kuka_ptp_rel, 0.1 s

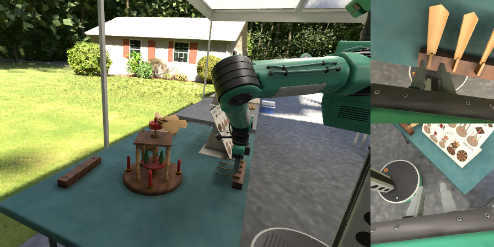R joints 108 109 -92 117 125 -87 -60, 362 -486 427, 20 59 -78, 95 -32 1, 28. L joints 82 53 -124 125 64 -61 95, 379 243 83, -6 -1 -100, 27 -96 0, 22. Torso joints 703. Base. Camera 135 1022 515, 55 -78 -30, -80 -59 8

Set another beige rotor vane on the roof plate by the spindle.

L: PTP_REL {A1 -0.86, A2 -0.19, A3 -0.10, A4 -0.58, A5 -0.76, A6 0.48, A7 0.12}
